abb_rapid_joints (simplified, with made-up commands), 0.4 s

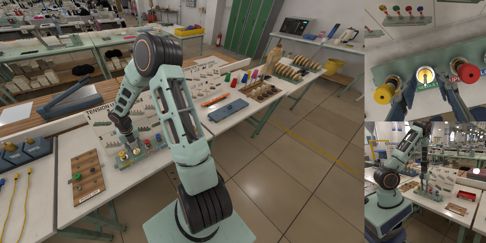R joints 14 42 30 110 -34 37 38, 486 83 69, 1 0 -100, -1 -100 0, 41. Torso joints 387. Base. Camera -13 90 725, 58 -39 -71, -56 -83 0
MoveAbsJ [13.7,41.5,30.1,110.5,-33.8,36.5,38.5], v10, fine, tool0;
g_MoveTo 41.0;
Set_torso [386.8];
Set_base [0.0,0.0,0.0];

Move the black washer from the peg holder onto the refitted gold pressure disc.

MoveAbsJ [14.0,36.1,34.1,108.4,-28.6,43.7,36.6], v200, fine, tool0;
Set_base [0.0,0.1,0.0];
